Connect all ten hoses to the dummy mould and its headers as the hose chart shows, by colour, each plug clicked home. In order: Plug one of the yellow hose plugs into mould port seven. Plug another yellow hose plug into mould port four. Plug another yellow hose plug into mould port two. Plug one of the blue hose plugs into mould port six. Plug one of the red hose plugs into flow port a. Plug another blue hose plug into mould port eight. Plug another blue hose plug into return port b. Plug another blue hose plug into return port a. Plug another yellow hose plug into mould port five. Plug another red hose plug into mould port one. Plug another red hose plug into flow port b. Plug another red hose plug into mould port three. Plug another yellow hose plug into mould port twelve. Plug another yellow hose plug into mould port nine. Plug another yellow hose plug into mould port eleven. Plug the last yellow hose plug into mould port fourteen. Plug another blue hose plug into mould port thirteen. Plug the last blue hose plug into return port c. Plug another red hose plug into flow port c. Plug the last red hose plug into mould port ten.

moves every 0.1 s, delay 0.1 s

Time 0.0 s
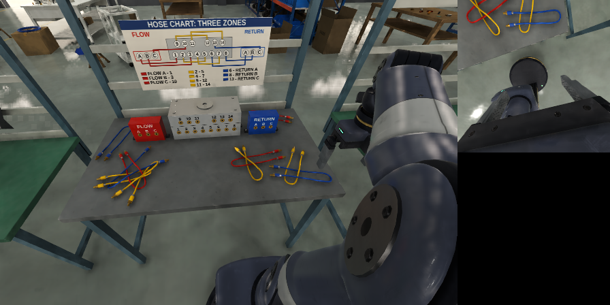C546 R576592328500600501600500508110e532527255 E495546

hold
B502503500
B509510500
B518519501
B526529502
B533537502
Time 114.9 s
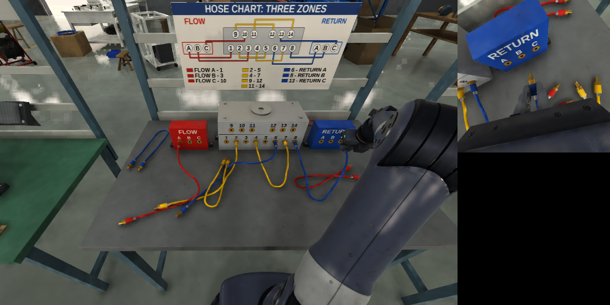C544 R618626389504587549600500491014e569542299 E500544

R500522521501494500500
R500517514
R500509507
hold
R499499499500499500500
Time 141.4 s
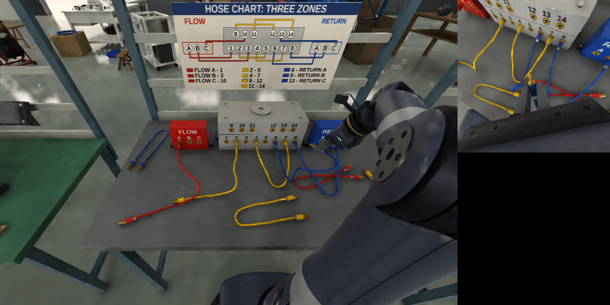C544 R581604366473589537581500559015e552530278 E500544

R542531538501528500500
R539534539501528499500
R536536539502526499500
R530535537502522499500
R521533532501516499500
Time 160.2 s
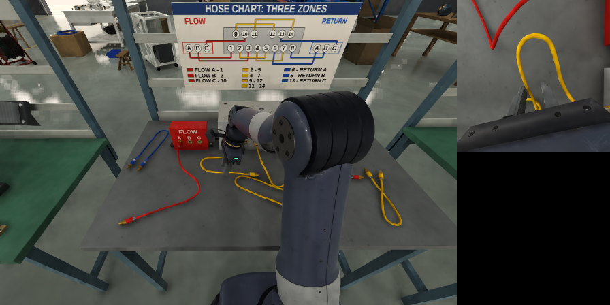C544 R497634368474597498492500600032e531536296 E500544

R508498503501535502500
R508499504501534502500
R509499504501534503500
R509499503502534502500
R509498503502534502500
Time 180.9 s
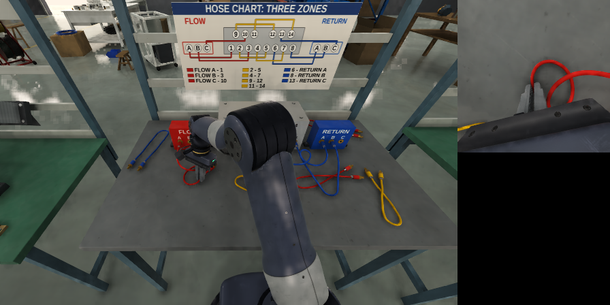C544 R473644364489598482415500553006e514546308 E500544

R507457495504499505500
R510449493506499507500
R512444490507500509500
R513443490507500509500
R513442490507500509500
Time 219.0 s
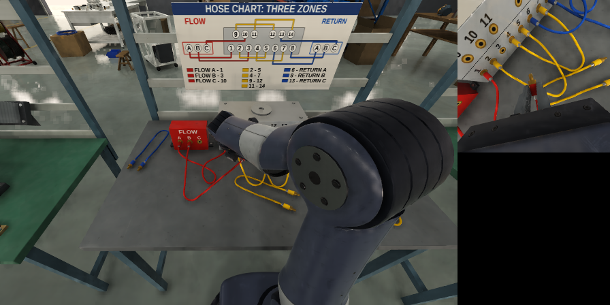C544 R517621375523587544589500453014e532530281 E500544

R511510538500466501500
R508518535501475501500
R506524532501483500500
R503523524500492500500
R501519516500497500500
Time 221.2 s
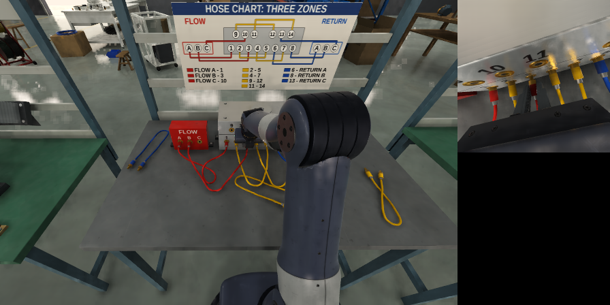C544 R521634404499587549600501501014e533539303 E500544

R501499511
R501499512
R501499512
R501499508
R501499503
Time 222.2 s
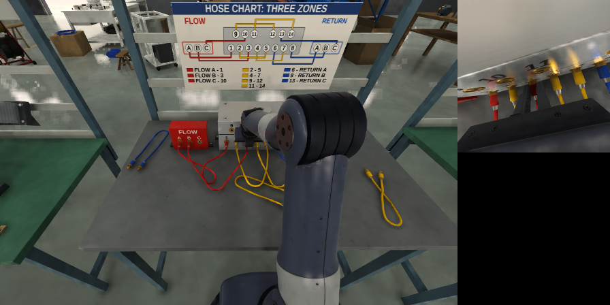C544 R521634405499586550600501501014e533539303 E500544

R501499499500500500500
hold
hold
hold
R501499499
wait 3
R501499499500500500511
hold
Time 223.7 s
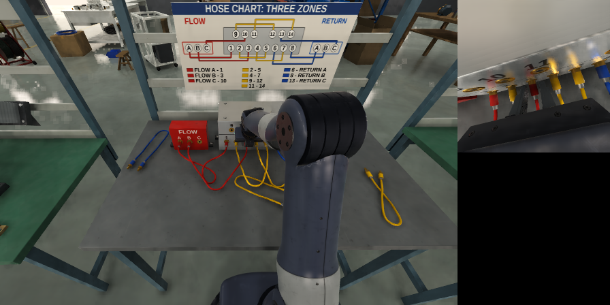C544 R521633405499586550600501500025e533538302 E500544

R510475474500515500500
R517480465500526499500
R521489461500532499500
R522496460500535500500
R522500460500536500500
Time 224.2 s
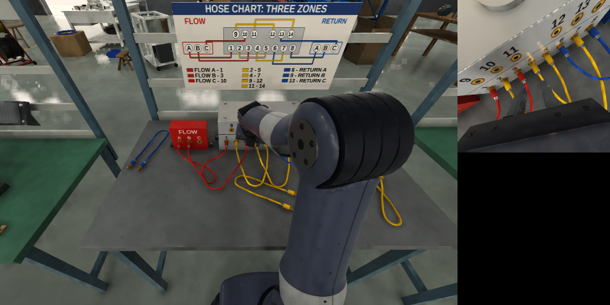C544 R528623389519587546592501462031e533532287 E500544

R521500459500536499500
R521500459500536499500
R520500459500535499500
R520500458499536500500
R520501458499536500500
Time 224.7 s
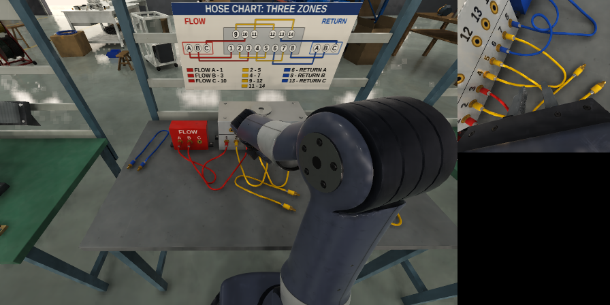C544 R539623367543586526550501413031e533530281 E500544

R519502457499536500500
R518504458500535500500
R517507458499534500500
R515510460499533500500
R513512466499529500500
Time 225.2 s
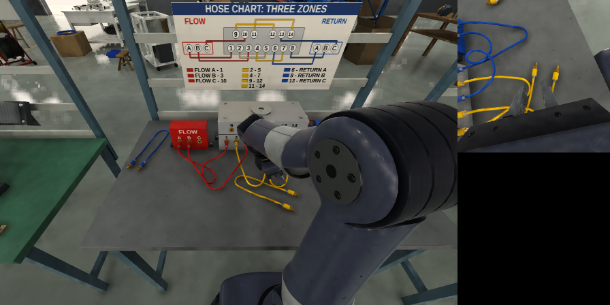C544 R548626345549587494487500401031e535530278 E500544

R511512472499524500500
R508510478500518500500
R505507484500513499500
R502503492
R501501498499502500500
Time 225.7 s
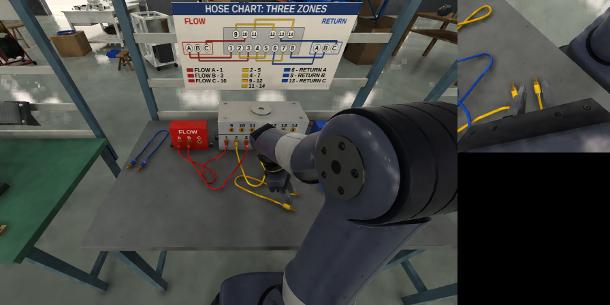C544 R552631333544587477453500412031e536530279 E500544

hold
hold
hold
R500510500501500501500
R500520501501501501500
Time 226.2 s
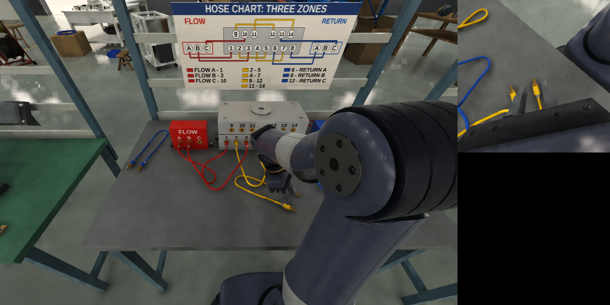C544 R552633333543587476452500412031e536530280 E500544

R500526501501502501500
R500527501
R500521501501501501500
R500514500
R500507499
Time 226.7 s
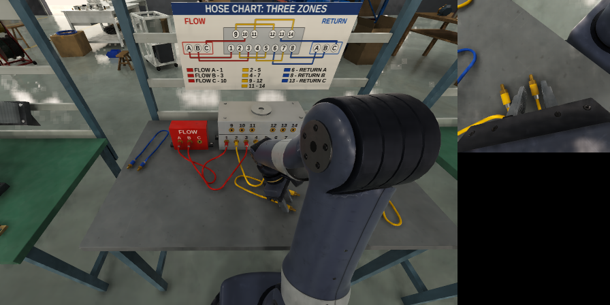C544 R552645334542588476450500413031e535532288 E500544

hold
hold
R501499500500500500468
hold
hold
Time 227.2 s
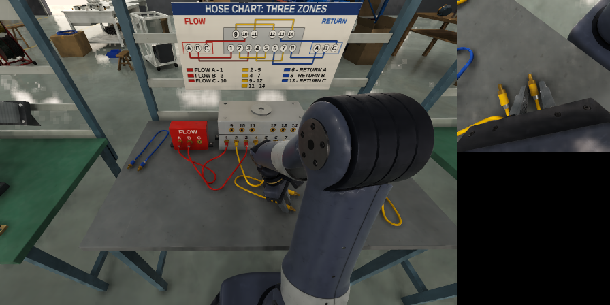C544 R552645333542588476450500413016e535533289 E500544

hold
hold
hold
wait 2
R500486500500499500500
R500471500500497500500
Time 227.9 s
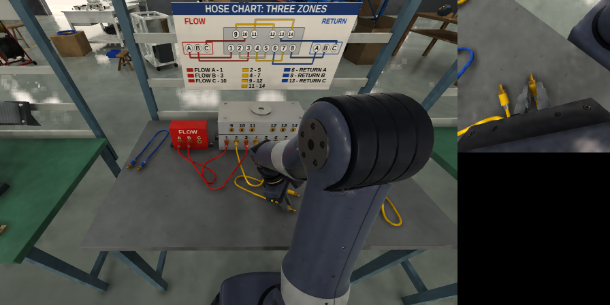C544 R552643333542588476451500413014e536532287 E500544

R498454501500490499500
R495444502499481498500
R492444503499472498500
R491450504499467498500
R491455504499465497500
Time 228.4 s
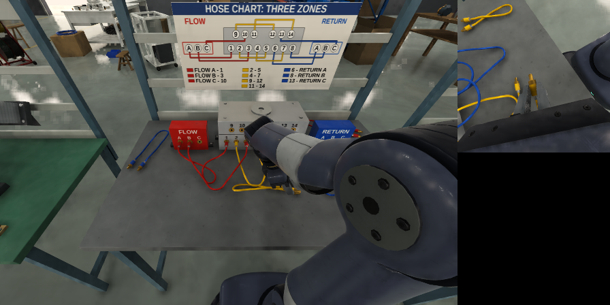C544 R549616335550586495488501401014e538528264 E500544

R490456505500465497500
R489457505500465497500
R488457506500465497500
R487455506501465497500
R486451505502465497500
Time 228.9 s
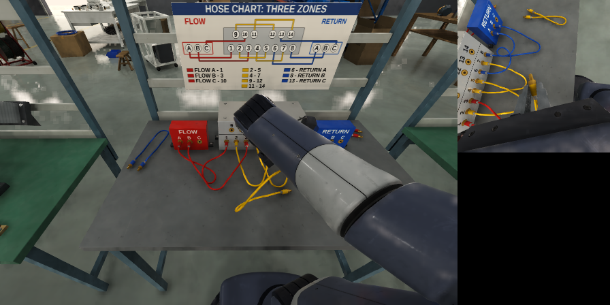C544 R542592338548583529553500415014e546529243 E500544

R484444505503467497500
R483437506504468497500
R484435505505472496500
R484432504507475496500
R484433504507478497500
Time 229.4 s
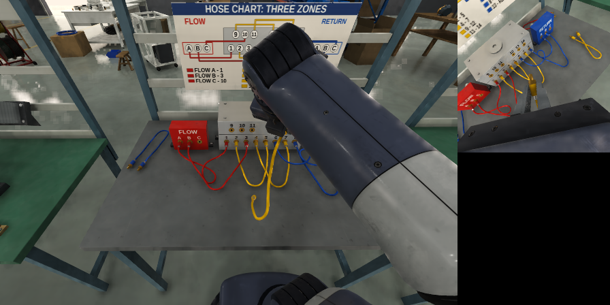C544 R533558340529576559590500456014e553533232 E500544

R484435504507478497500
R485444505507480498500
R488454506506483499500
R492467511503485500500
R496482516502486500500
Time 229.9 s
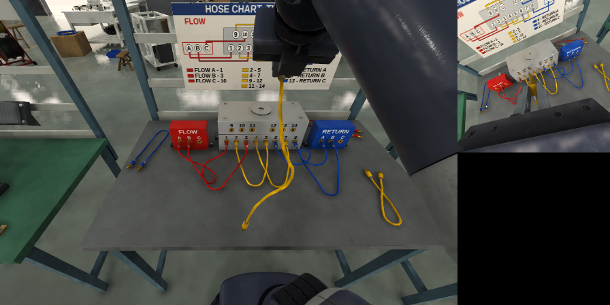C544 R526530344508568573599500490014e551532234 E500544

R502503519500490500500
R508522520498495500500
R512536522496498500500
R513544524495500500500
R515552528494500500500
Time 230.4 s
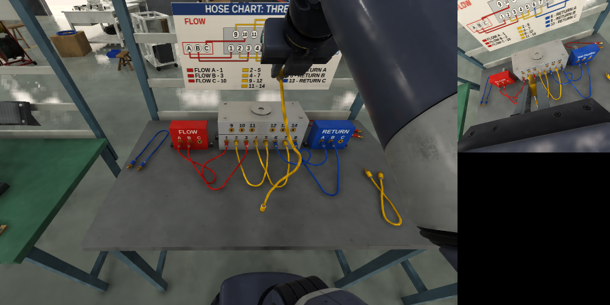C544 R530542355500571570600500499014e544531236 E500544

R517556530493500500500
R518558531493500500500
R518558531493501500500
R518558531493501500500
R517557530493500500500
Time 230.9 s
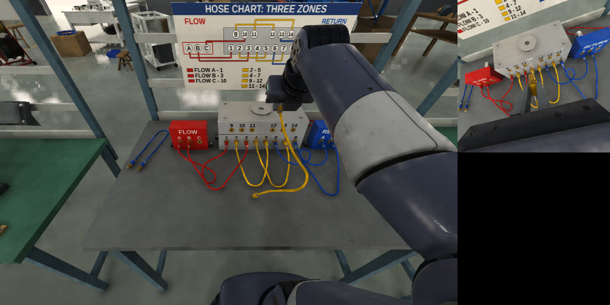C544 R539574372500580560600500499014e539528252 E500544

R517557530493500500500
R517557531493500500500
R515555531494500500500
R512552530496500500500
R508544527498500500500
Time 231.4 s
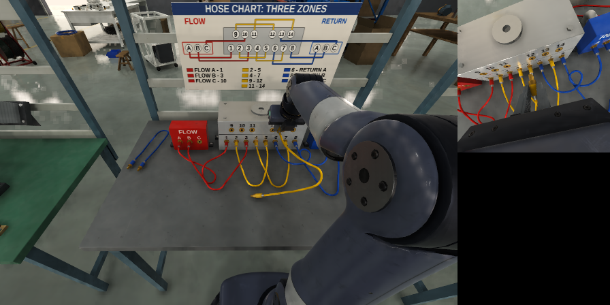C544 R548604389500586550600500499014e541530278 E500544

R505536523499500500500
R502527518
R500519513
R499509506500500500500
R500502502
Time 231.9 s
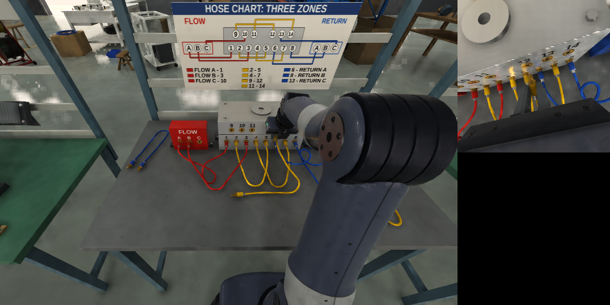C544 R549618397500587549600500499014e542533290 E500544

hold
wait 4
R500499498
hold
hold
hold
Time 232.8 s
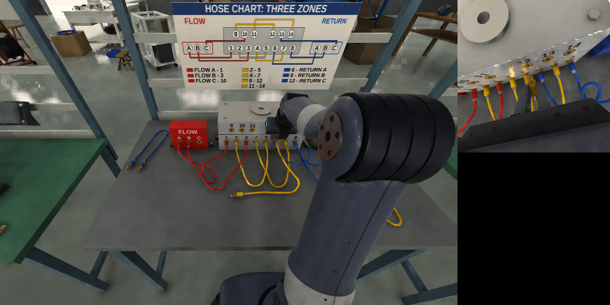C544 R549618397500587549600500499014e542533290 E500544

R500498505499500500500
R500498509498499500500
R500499511
R500499509
R500499508
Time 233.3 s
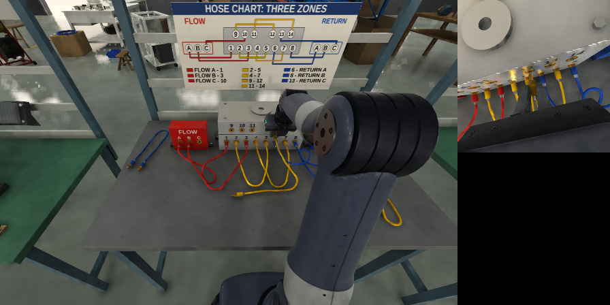C544 R549618402500588548600500500014e542535295 E500544

R501499507
R501499505
hold
hold
R500498506
R500498510
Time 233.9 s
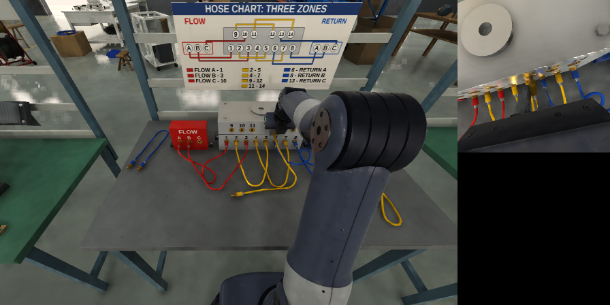C544 R549618404500588547600500500014e542536297 E500544

R500498512
R500498512
R500498512
R500498508
R500498502
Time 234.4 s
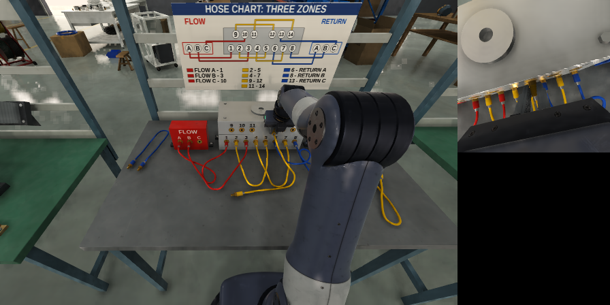C544 R549618407500589546600500500014e542537300 E500544

R500498498
R500498496
R500498495
hold
hold
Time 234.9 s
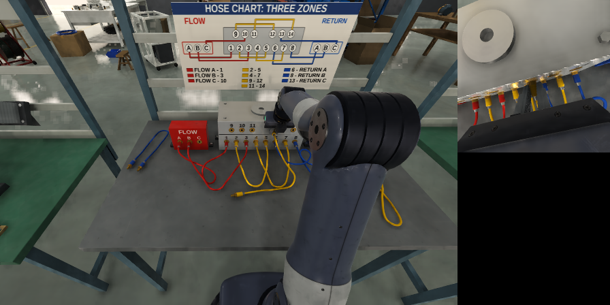C544 R549618405500588548600500500014e542536297 E500544

R500499498500500500500
hold
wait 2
R500499499
hold
hold
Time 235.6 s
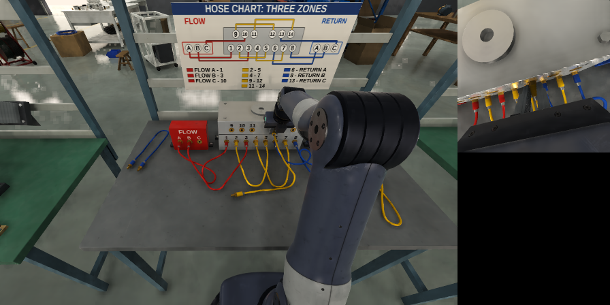C544 R549618406500588548600500500014e542536298 E500544

hold
R500499499500500500512
hold
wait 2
R501497497
R500485492499499500500
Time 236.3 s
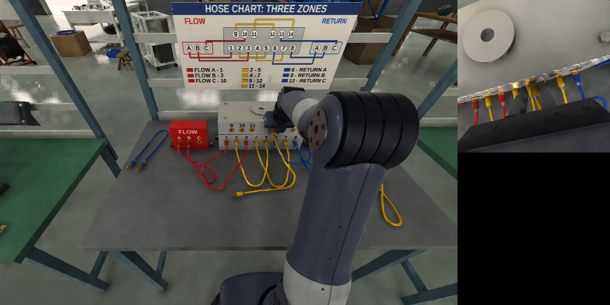C544 R549618406500588548600500500026e542536298 E500544

R497476484499495500506
R488477474500485500500
R479487465501474501500
R474495462501468501500
R472501461500465500500
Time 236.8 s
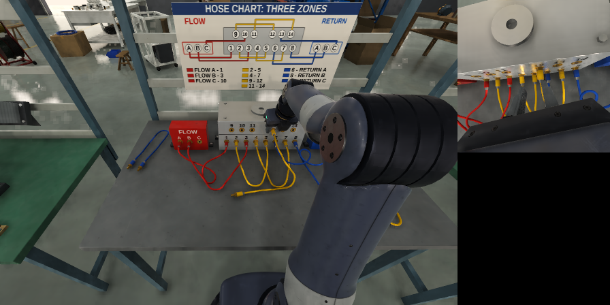C544 R542609393487588546596500527032e542531284 E500544

R472503462500465500500
R472501461500465501500
R472500460500464501500
R473501460500464501500
R474504460499464501500
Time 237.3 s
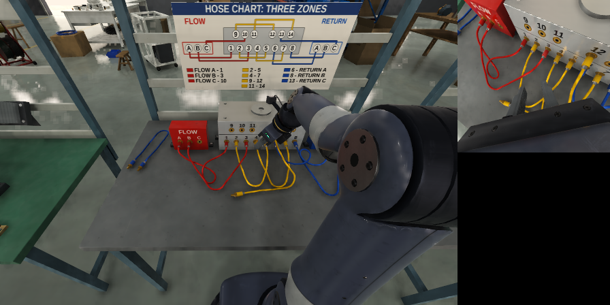C544 R527610373462587530560499580032e541529275 E500544

R475510460499465501500
R475521461499466501500
R478530463499468501500
R482534469499474501500
R487532477500480501500
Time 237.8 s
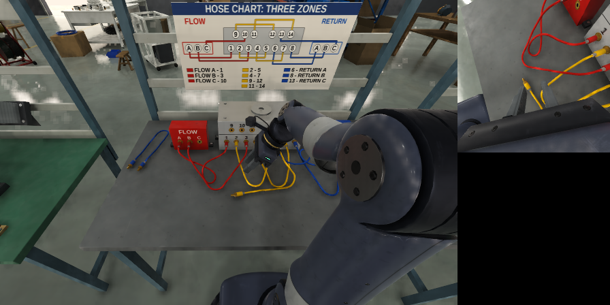C544 R514620352451587501502500600032e540529277 E500544

R491527483500486501500
R495519489500491500500
R498509494500495500500
R500502498
hold
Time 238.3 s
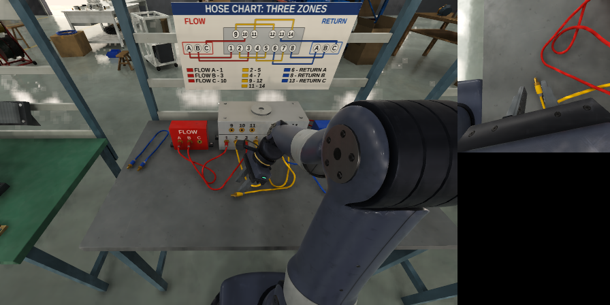C544 R510631346451587492482500598032e539530282 E500544

hold
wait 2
R500501500500500500497
R500510501
R501519502500499500500
R501526503
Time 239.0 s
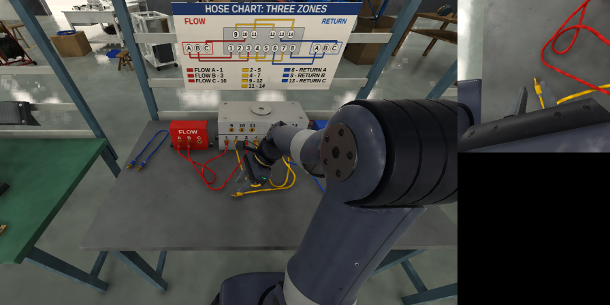C544 R510634346451587491482500598029e539531285 E500544

R500527502
R500522501
R501514500
R501506499500500499500
hold
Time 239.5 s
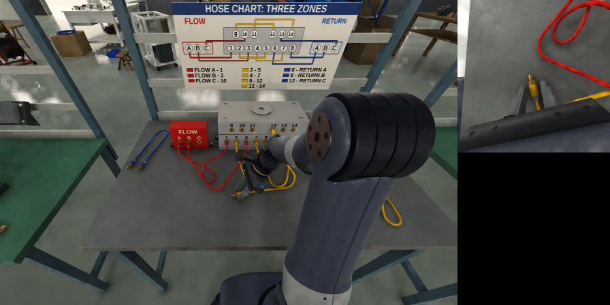C544 R510645347451587491482500598029e539534292 E500544

R500500500
R501500500500500500471
hold
hold
hold
